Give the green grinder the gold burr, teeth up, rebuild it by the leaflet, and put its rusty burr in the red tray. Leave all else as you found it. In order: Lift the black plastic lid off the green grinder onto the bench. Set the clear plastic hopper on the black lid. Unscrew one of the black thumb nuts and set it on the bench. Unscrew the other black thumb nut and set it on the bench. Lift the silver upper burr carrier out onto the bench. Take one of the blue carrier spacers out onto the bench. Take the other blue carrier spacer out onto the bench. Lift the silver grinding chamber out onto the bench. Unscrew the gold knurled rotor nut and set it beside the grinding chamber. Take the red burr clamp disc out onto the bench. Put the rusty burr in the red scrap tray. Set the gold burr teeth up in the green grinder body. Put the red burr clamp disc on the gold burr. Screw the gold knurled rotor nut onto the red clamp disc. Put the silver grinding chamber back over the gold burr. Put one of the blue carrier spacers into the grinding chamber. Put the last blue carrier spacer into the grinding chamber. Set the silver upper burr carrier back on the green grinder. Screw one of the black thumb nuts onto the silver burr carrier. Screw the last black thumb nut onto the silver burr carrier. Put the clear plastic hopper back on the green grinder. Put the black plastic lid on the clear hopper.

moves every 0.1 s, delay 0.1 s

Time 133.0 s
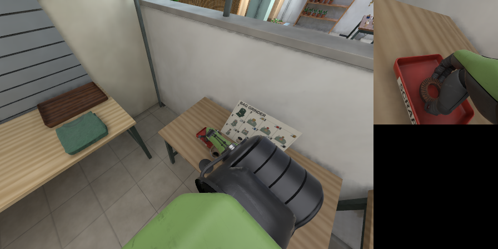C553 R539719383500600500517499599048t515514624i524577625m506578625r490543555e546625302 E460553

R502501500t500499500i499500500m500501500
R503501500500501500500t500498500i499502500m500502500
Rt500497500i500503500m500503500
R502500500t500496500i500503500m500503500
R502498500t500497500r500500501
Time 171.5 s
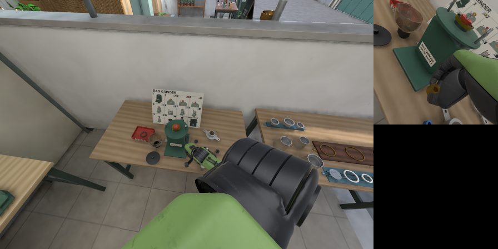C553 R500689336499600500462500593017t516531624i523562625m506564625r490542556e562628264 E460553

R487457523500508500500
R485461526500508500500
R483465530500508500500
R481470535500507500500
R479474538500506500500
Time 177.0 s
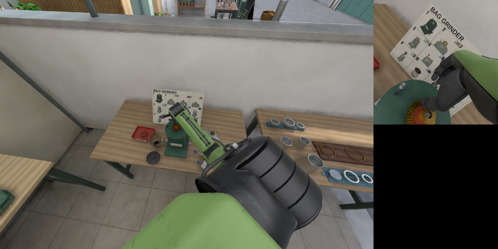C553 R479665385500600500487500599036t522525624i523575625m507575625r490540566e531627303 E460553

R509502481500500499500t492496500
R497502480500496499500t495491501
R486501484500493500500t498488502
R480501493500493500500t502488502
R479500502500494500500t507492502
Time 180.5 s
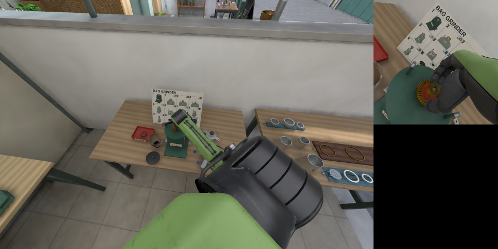C553 R479665374500600500480500598042t515518624i523575625m507575625r490540566e533630296 E460553

R499499500501495497500
R499499500502490494500
R498499500502488492500
R498500499502488492500
R498500499503488493500
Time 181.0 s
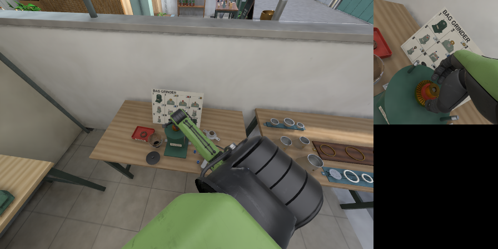C553 R479665374509600503467500594042t515518624i523575625m507575625r490540566e532630296 E460553

R499500499503488493500t500504500i500497500m500496500
R500500499504488493500t500505500i500496500m500495500
R499500499504488494500i500496500m500495500
R499501499502493496500t500504500i500496500m500495500
Rt500504500i500496500m500495500
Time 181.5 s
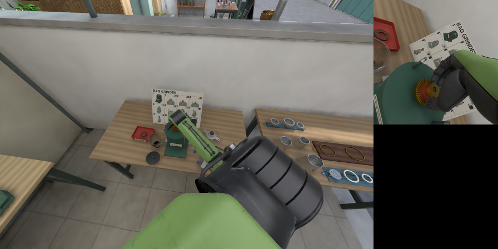C553 R479665374519597512447500585033t515523624i523571625m507570625r490540566e532631295 E460553

Rt500504500i500496500m500495500
R500500500500500500500t500504500i500496500m500495500
Rt500504500i500496500m500495500
R500500500500501501500t500504500i500496500m500495500
R500499500498506503500t500499500i500496500m500499500
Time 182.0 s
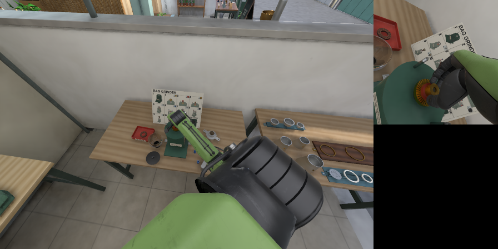C553 R479665374519597512447500585021t515528625i523564625m507563626r490540566e532631295 E460553

R501499500496511506500i500496500
R501500501496514508500t501512497i499496499m499493497r500500499
R502500501496514508500t502524493i499491497m499488495r500500497
R502500500497514508500t503524492m499488495
R502500500497514509500t504524492i498491497m499488495r500500497
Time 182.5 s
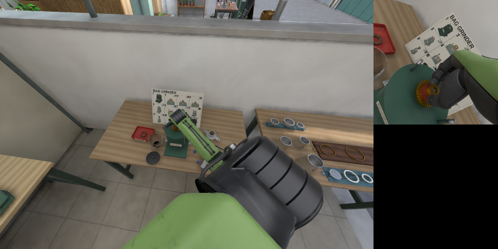C553 R479665374509600503466500594018t514529624i524562625m506562625r490540564e532630296 E460553

R502499501498515509500t505526491i498489496m499486494r500500497
R502500501498514509500t506528489i498488495m500484493r500500497
R502500500498514510500t506530488i498487495r500500497
R502500500499514510500r500501497
R502500500499513511500m498483492
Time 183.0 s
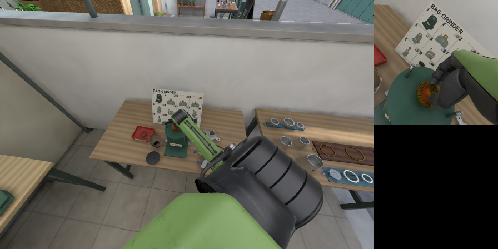C553 R479665374492600499492500600017t512530624i524561625m508563625r490541559e535630295 E460553

R502500499500513511500
R502500499500513512500t509530488i498489496r500501498
R502500499501511512500
R502501499501507507500
hold
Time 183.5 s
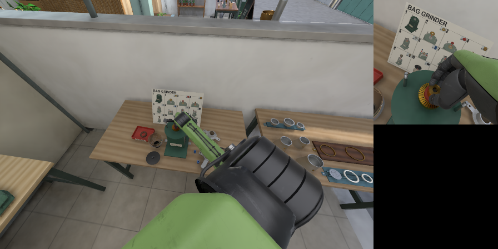C553 R479665374472596504514499599016t512530624i524560625m507563625r490542556e539630293 E460553

hold
R500500500t507523492i498492497m499486495r500501500
Rt502508498i499497499m500495498r500501500
Rt500499500i500501500m500501500r500499500
R500499499500501501500t500498500i500502500m500502500r500499500
Rt500497500i500503500m500503500
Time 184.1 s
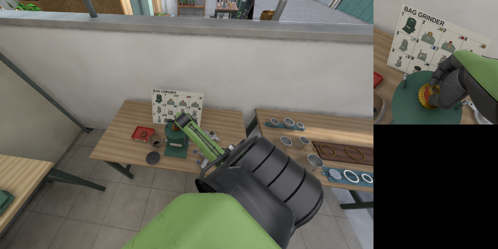C553 R480665374472596504515500599020t512528624i524562625m507564626r490542556e539630293 E460553

R500497500t501500500i500501500m500500499
R500489500500501500500t501495500i500505500m500504500r500500501
R501482500499502499500t502488500i500513500m500512500r500499505
R508484499499504498500t502481500i500521500m500520500r500499505
R516491498498506497500t501477500i499525500m500524500r500499506
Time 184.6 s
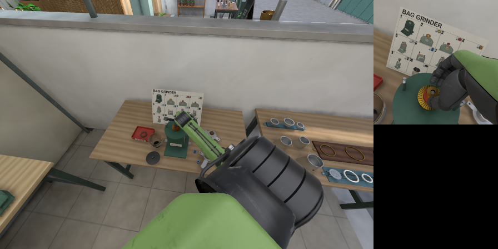C553 R480660374472596505518500598039t514519624i524573625m507574625r490541559e540630294 E460553

R529503497497509496500t501475500i499526500m500525500r500499505
R539513496496511495500t501480499i499516500m500519500
R544519493495513495500i500508499r500500502
R544522491495514495500i500504499
R542524487494513495500r500500501
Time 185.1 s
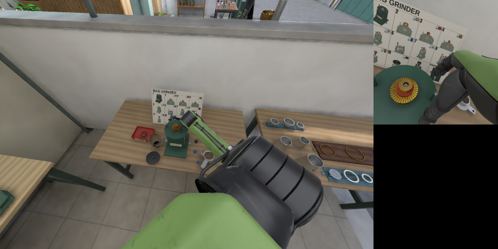C553 R499665371480598503537505593096t515489623i524602625m507605626r490540565e552627293 E460553

R539526483494512495500
R535529479494509495500
R532531476494505495500
R529532474494502495500
R528533473494501495500
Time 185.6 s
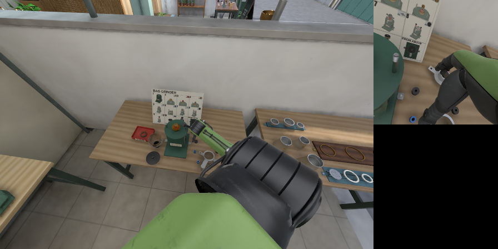C553 R518680360489599495552511585096t515489623i524605624m507605626r490540566e563625286 E460553

R527533473494499496500
R526533473494496496500
R525532474494491495500
R524530476495487495500
R517525483496485497500
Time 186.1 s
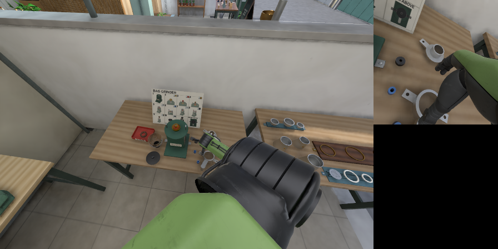C553 R533698345498598483545516588096t515489623i524605624m507605626r490540566e569623276 E460553

R509520490497484498500
R503514496498486498500
R500510499499490499500
R499505500500495500500
R500501500500498500500
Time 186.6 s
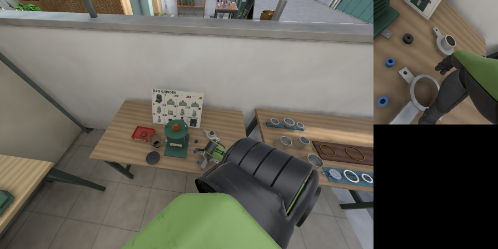C553 R537707341506598480524518595096t515489623i524605624m507605626r490540566e570623274 E460553

hold
hold
R499504499501498501500
R499509499501495502500
R500515499501492502500
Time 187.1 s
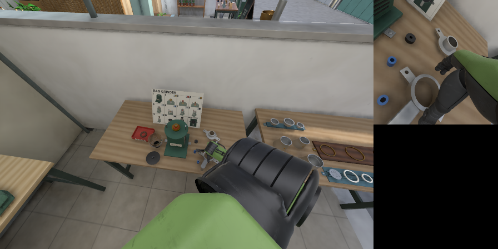C553 R537708341506598481521518596096t515489623i524605624m507605626r490540566e570623273 E460553

R500518500501490501500
R499518500501492501500
R499514500500494500500
R500507499500497500500
R500502500
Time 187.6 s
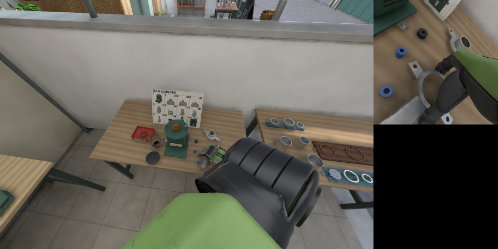C553 R536716341507598482507517598096t515489623i524605624m507605626r490540566e567625273 E460553

hold
Rt500508501i500493501m499497500
Rt500515501i500485501m499489500
Rt500514501m500489500
Rt500512500i500489500m500489500
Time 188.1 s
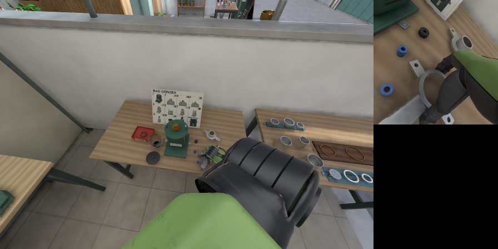C553 R536717341507598482507517598082t514499624i524594626m506598626r490540566e567625273 E460553

Rt501500500i500502500m500488500
Rt501511501i499495501m500496500
R500500500t502534498i499484500m500488498r500500498
Rt503554490i498474499m500479497r500500497
Rt504558486i498471498m500474495r500500497
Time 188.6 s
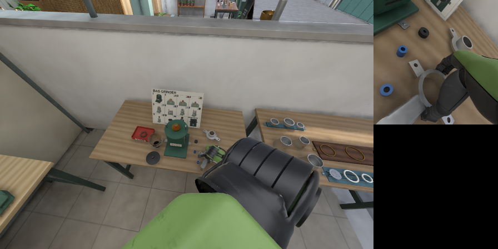C553 R537717341507598482507517598076t515501624i524592626m506592625r490540565e567625273 E460553

Rt504557485i498470497m500473495r500500497
Rr500500497
Rr500500497
Rr500500497
hold
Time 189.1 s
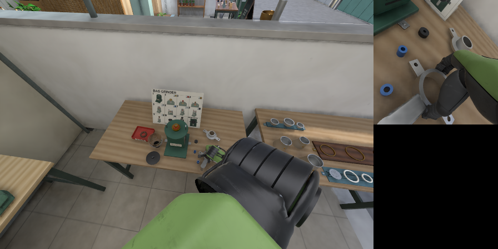C553 R536717341507598482507517598075t515503624i525592626m506593625r490540560e567625273 E460553

Rr500501497
hold
hold
Rr500501499
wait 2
R499489500500501500500r499501500
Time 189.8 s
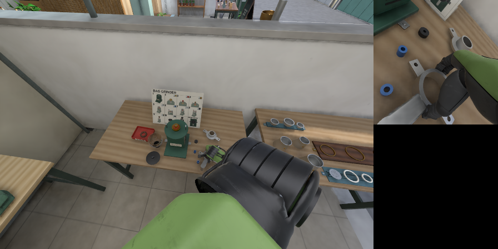C553 R536717341507598482507517598075t515503624i525592625m506593625r490542556e567625273 E460553

R496477500501502500500
R489464502502501500500
R481456501502499499500
R476453501502497499500
R474454500502497500500
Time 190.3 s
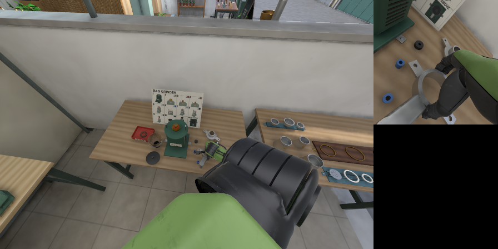C553 R531700342508599485508514599075t514503624i525592626m507593625r489543556e573621273 E460553

R474455500502497500500
R474454500502498500500
R474454501502498500500
R474455502502498500500
R472457505502496500500
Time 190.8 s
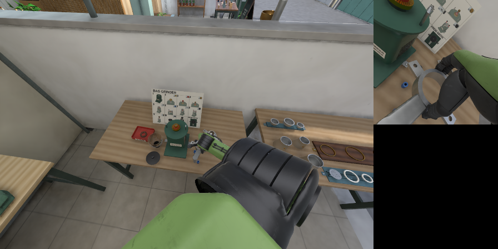C553 R518675343509599491503509600075t514503624i525592626m507593625r489543556e571622278 E460553

R469460508502495500500
R466466515502493500500
R463471521502491500500
R462479527502489500500
R461485531502489500500
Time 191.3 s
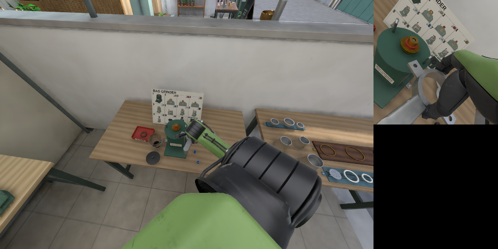C553 R502656352510599497491504599075t514503624i525592626m507593625r489543556e554628288 E460553

R462490533502489501500t506556485i496469497
R463493533503490501500
R467496530503491501500
R472499526502492501500
R481506517502494501500
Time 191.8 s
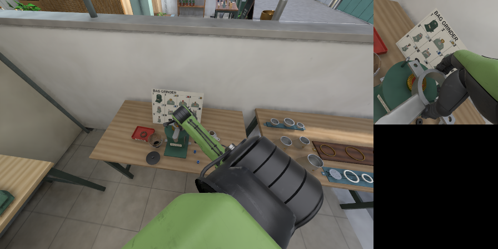C553 R483653370510599503472500596075t516503625i524592625m506592625r489543556e534629298 E460553

R490511508501496501500
R497508501
hold
hold
hold
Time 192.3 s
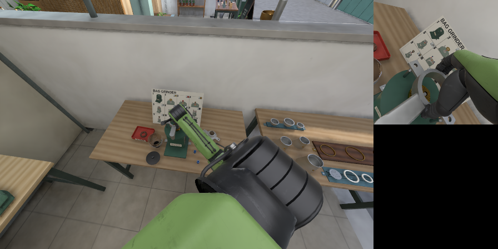C553 R479656374509599505467498595075t516503625i524592625m506592625r489543556e532629298 E460553

Rt503556485
hold
R499499499
hold
R498499498
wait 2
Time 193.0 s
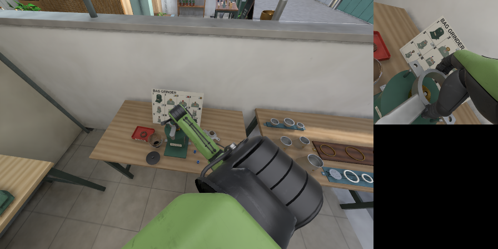C553 R479656374509599505468498595075t515503624i524592625m506592625r489543556e532629297 E460553

R499499499
hold
R499500499500499500500
R499502499
R499503499t502556485
R498504499
R499505499
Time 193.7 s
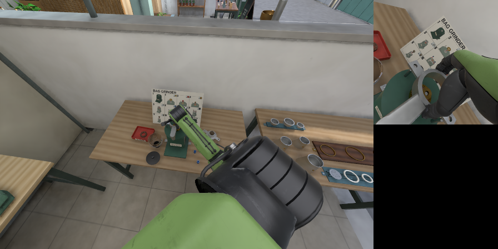C553 R479658374509599505467498594075t514503624i524592626m506593625r489543556e533630297 E460553

R499505499499500500500
R499505499
R499506499
R500507499499500501500
R500508499
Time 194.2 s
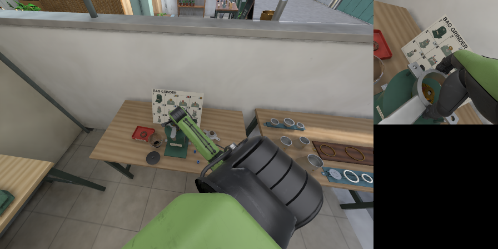C553 R479660374508600505467498594074t513503624i524592626m506593625r489543556e533630297 E460553

R500499500499500500500
hold
R500500500
Rt506556485
hold
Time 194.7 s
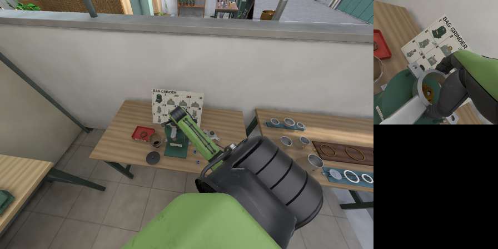C553 R479659374509600505467498594074t513503624i524592626m506593625r489543556e533630297 E460553

hold
R500501498
R500503497
R500506497
R501508497
R501510497
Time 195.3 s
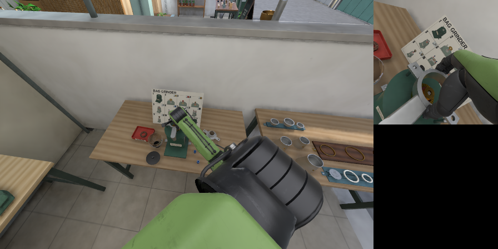C553 R479660374508600506466497594074t513503624i524592625m506593625r489543556e533630297 E460553

R501512497498500500500
R501514497
R500500501499500500500t507555486
Rt506556485i498470497
hold
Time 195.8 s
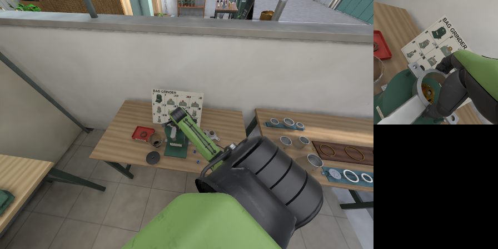C553 R479660374508600506466497594075t513503624i525592625m507593625r489543556e533630296 E460553

hold
hold
hold
R500495499
R500491498499500500500
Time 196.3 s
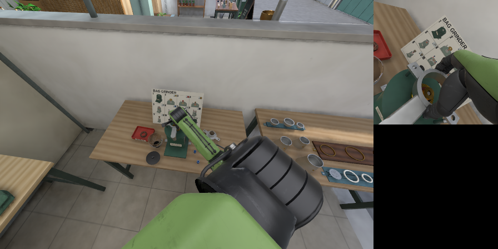C553 R479659374508600505467498594074t513504624i525592625m507593625r489543556e533630296 E460553

R499491498
hold
hold
hold
hold
R499500499500501502500
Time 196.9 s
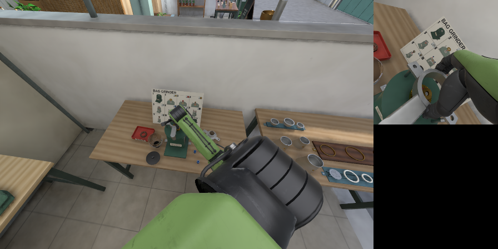C553 R479657374509599505467498594075t514503624i525592625m507593625r489543556e533630297 E460553

R499501498500503503500
R500502498
R499503499499501501500
R499505499
R499505499
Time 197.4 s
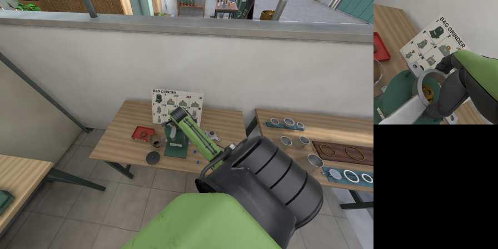C553 R479659373506600505470497595074t514503624i525592625m507593625r489543556e533630296 E460553

R499505499
R499504499
R499504499
R499505499499500501500
R499505499
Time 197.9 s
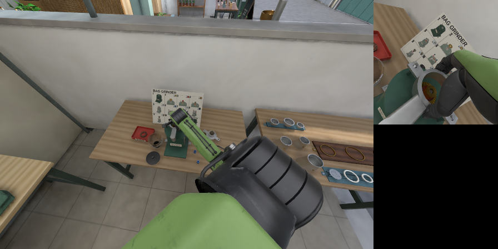C553 R479662373505600504470497595074t514503624i525592625m507593625r489543556e534630295 E460553

R499505499
R499505499
R499505499
R499505498
R499505498
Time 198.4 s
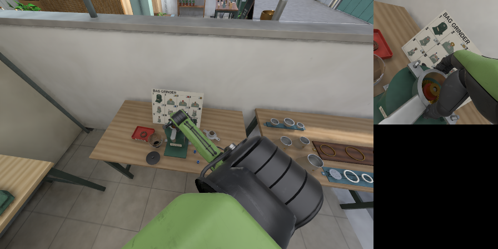C553 R479666373505600504469498595074t513503624i525592625m507593625r489543556e534631294 E460553

R499504499
R499504499499500500500
R499505499
R499505499
R499505499500500501500
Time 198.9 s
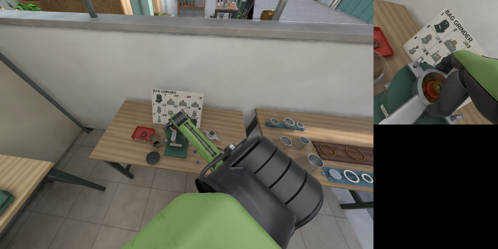C553 R479669373505600503469498595074t514503624i525592625m507593625r489543556e534631294 E460553

R499504499
R499504499
R499503499499500500500
hold
R499501499
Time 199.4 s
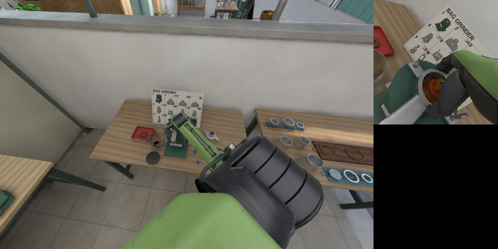C553 R479671373504600503470498595075t513504624i525592625m506593625r489543556e533631293 E460553

hold
hold
R500499500
hold
hold
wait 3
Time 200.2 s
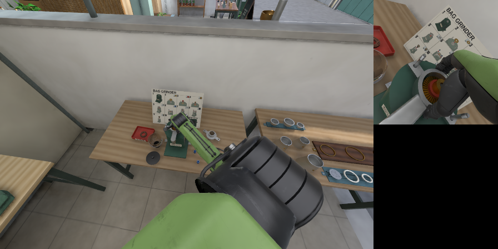C553 R479671373504600503470498595075t513503624i525592625m506593625r489543556e533631293 E460553

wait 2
R499500499t504541494i497478500m500480498
R499501499t501512500i499494500m500494500
Rt500499500i500501500m500501500
R500500499500500500500t500498500i500502500m500502500
Rt500497499i500503500m500503500
R500498500t501496499i500503500m500503500
R500493500500501500500t502486498i499508500m500511500r500498504
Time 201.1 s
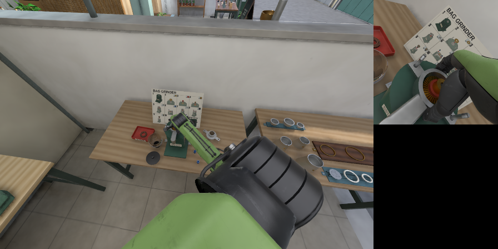C553 R479671373504600503469498595083t513499623i525597625m506598625r489543556e534631293 E460553

R500488500m500509500r500499505
R500484500500502500500t501493500i499506499r501499505
R502481499500503500500t501510502i499494500m500495500r501499507
R511480496500506500500t501519502i500488501m500488500
R521480492499510500500t500515501i500487500m500488500
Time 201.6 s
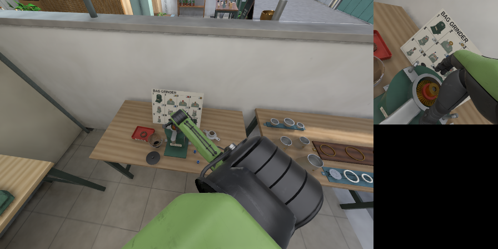C553 R481662373504600503475498597085t515498625i523597626m506600625r490540565e536630295 E460553

R530482489499513501500t500510500i500489500m500488500
R534486486500514501500t500513500i500489500m500488500
R536493484500514500500t500514500i500488500m500488500
R534499482499513500500t500512500i500489500m500488500
R529510480499508500500t500508500i500489500m500488500
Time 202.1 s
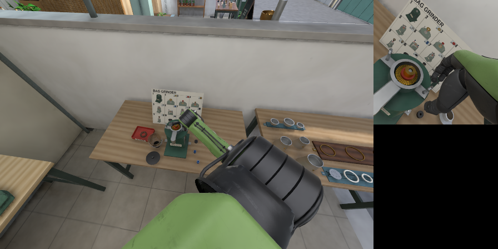C553 R498656365503600501500499600046t515518625i524578625m506580625r490540566e552627293 E460553

R524520478500502500500t500502500i500495500m500494500
R518527478500496500500t500502500i500496500m500495500
R513531479500492500500t500504499i500497500r500500499
R509534479500490501500t501517496i499491498m500492498r500500497
R508534479500489501500t500501500i500499500m500499500r499500500
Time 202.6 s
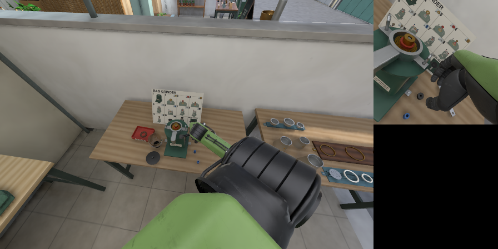C553 R508670353502600501492499600027t515527624i523568625m506570625r490540565e567624281 E460553

R509534479499489500500t500495501r500500501
R509534479499489500500i501504501
R509534479500490501500
R509534479500491501500t500499500i500501500
R509534479500492501500
